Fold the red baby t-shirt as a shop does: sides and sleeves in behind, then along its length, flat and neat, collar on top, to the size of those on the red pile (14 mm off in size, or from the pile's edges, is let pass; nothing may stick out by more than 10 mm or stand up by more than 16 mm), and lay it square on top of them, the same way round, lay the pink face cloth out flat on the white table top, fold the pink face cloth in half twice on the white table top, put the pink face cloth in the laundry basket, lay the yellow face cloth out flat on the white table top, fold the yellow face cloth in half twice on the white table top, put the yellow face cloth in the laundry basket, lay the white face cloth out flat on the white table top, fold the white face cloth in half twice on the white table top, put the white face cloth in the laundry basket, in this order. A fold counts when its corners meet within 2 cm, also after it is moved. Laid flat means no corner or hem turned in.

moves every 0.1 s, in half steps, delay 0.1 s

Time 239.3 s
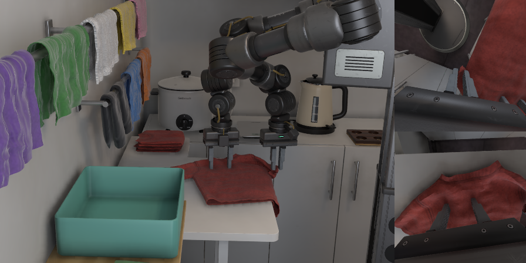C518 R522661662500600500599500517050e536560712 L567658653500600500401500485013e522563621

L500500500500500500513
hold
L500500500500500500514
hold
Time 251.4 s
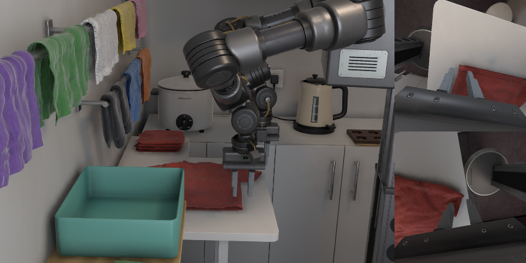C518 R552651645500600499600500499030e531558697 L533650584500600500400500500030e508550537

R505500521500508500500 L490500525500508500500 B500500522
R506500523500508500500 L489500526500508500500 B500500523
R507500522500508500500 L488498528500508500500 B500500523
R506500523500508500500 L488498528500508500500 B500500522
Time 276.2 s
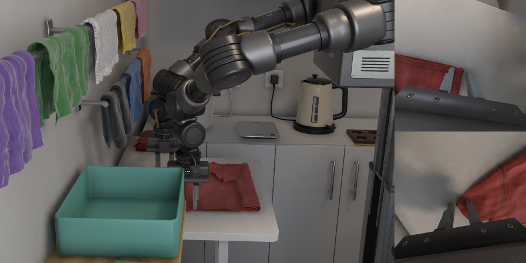C518 R478661646501600500600499501028e521557674 L496661585500600500400500500028e517552542

R500506500
R500506500500500500496 L500506500500500500496
hold
hold
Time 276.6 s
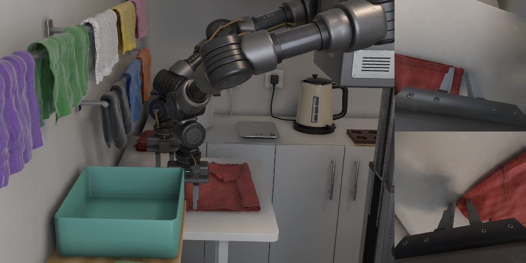C518 R478661646500600500600500501027e522557674 L496661585500600500400500500026e517552542

hold
R498506499502500501496 L500506500500500500496
hold
R497506501
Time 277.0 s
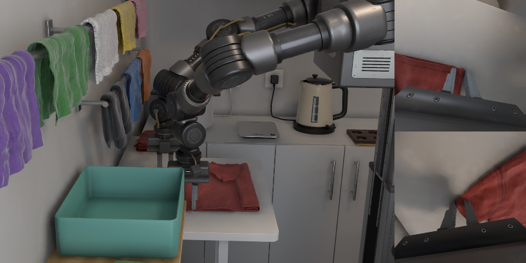C518 R478661646500600501600500501020e522557673 L496661585500600500400500500021e517552542

hold
L497508501
hold
L497506501500500500497
L498506499500500500509
L498506499500500500490
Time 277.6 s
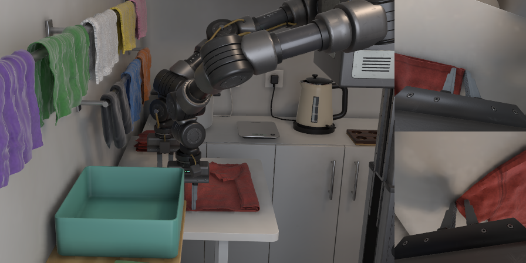C518 R478661646500600501600500501020e522557673 L496661585500600500400500500021e517552543

hold
R497508501499500502496
L497508501502500501505
R497506501500500500495
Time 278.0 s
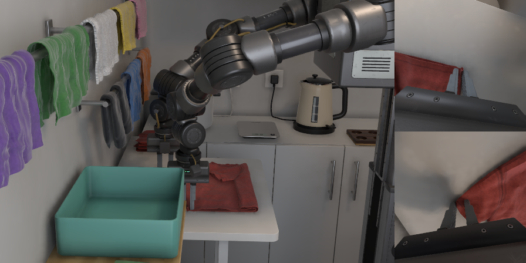C518 R478661646500600500600500501020e522557673 L497661585500600500400500500011e517552543

L497506501
hold
hold
R497506501499500502496 L500508500500500500496
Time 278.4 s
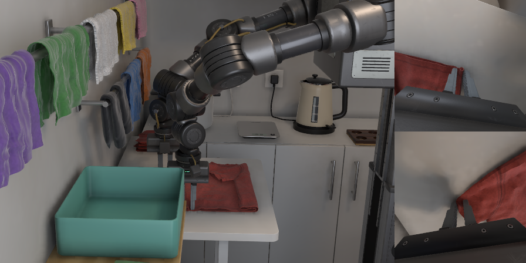C518 R478661646501600501600499501015e522557673 L496661585500600501400500500016e517552542

hold
L500506500
hold
R497506501500500500494 L498508499500500500494
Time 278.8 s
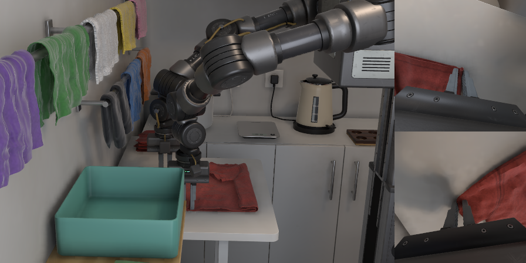C518 R478661646500600500600500501012e521557674 L496661585500600501400500500012e517552542

R497506501500500500494 L498506499500500500494
hold
hold
L498508499
hold
hold
L498506499
R499508502
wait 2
R497506501 L498508499
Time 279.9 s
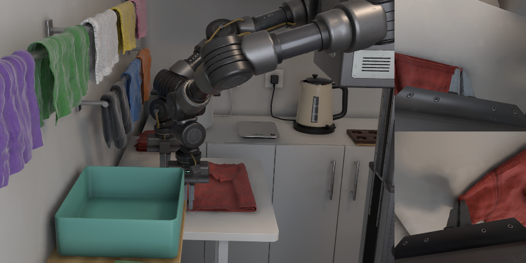C518 R478661646500600500600500501003e521557674 L496661585500600501400500500004e517552542

hold
hold
L498506499
hold
hold
L498508499
hold
hold
L498506499
R499508502
hold
L498508499
R499506502
hold
L498506499
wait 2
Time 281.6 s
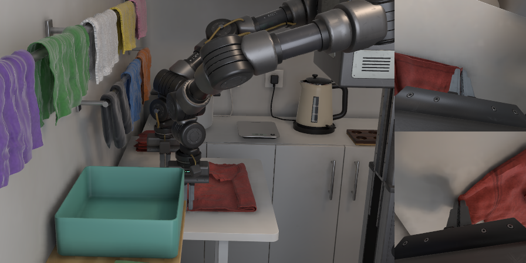C518 R478661646500600500600500501003e521557674 L496661585500600501400500500004e517552542

hold
L498508499
hold
hold
R498508499 L498506499
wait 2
R499506502 L498508499
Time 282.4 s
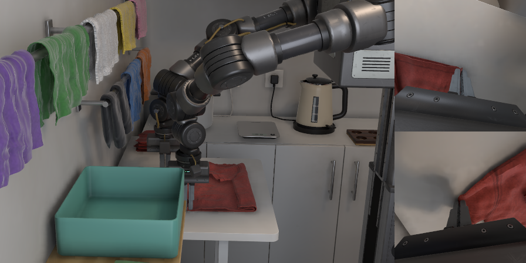C518 R478661646500600500600500501003e522557674 L496661585500600501400500500004e517552542

hold
hold
L498506499
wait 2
R499508502
L498508499
hold
R497506501
L498506499
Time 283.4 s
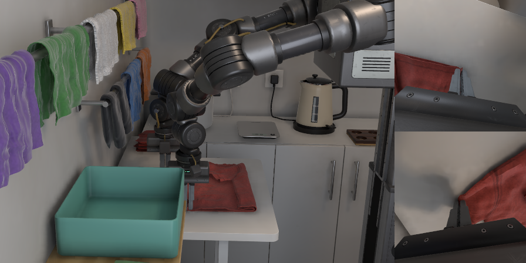C518 R478661646500600500600500501003e521557674 L496661585500600501400500500004e517552542

hold
R500508500 L498508499
hold
R499506502
L498506499
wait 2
L498508499
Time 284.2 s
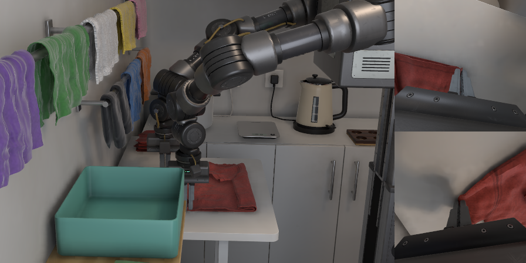C518 R478661646500600500600500501003e521557674 L496661585500600501400500500004e517552542

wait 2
R504484501501502506500 L500500500498498506500
R509462501501502513500 L500490500498498510500
R516442501500500517500 L502484501498498513495
R523438502500500517500 L504478501500500514500
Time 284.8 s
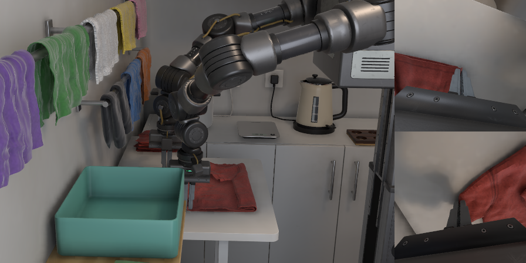C518 R479657646495600501600505500003e519553679 L496660585496600500400496499003e517552541

R532442500500500517500 L510478500501500513500
R536450498499500516500 L511478498501500513500
R541456497499500516500 L513482499499500512500
R543460501499500516500e496466531 L513484499499500512500
